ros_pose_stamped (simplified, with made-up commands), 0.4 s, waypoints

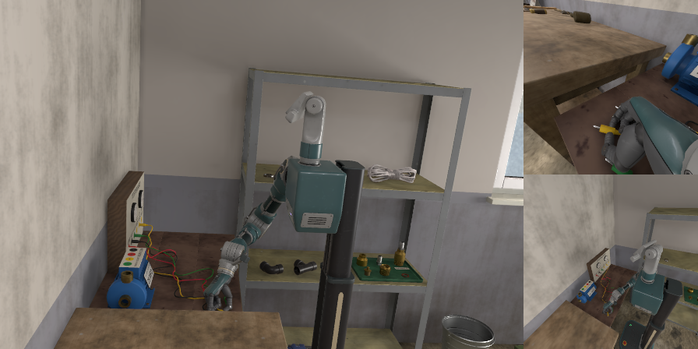R 322 110 -3, -26 38 -89, 86 51 -3, 1, tips 18 34 106, 19 56 107, 7 44 66, -10 40 59, -21 40 53. Base. Camera 414 1512 851, -13 -96 -24, -99 11 8
pose: {position: {x: 0.3225, y: 0.1103, z: -0.0035}, orientation: {x: -0.484, y: -0.842, z: -0.104, w: 0.214}}
gripper: {position: 0.0011}
thumb: {thumb_x: 0.0177, thumb_y: 0.0339, thumb_z: 0.1063}
index: {index_x: 0.0187, index_y: 0.0564, index_z: 0.1074}
middle: {middle_x: 0.0067, middle_y: 0.0436, middle_z: 0.0664}
ring: {ring_x: -0.0096, ring_y: 0.0402, ring_z: 0.0591}
little: {little_x: -0.0212, little_y: 0.0398, little_z: 0.0532}
base: {forward: 0.0000, left: 0.0000, turn_left: 0.000}

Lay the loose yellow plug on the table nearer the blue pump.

pose: {position: {x: 0.3203, y: 0.1098, z: 0.0114}, orientation: {x: -0.484, y: -0.842, z: -0.104, w: 0.214}}
gripper: {position: 0.0008}
thumb: {thumb_x: 0.0178, thumb_y: 0.0391, thumb_z: 0.1040}
index: {index_x: 0.0197, index_y: 0.0505, index_z: 0.1042}
middle: {middle_x: 0.0068, middle_y: 0.0446, middle_z: 0.0635}
ring: {ring_x: -0.0106, ring_y: 0.0419, ring_z: 0.0566}
little: {little_x: -0.0211, little_y: 0.0406, little_z: 0.0520}
base: {forward: 0.0001, left: 0.0000, turn_left: 0.001}
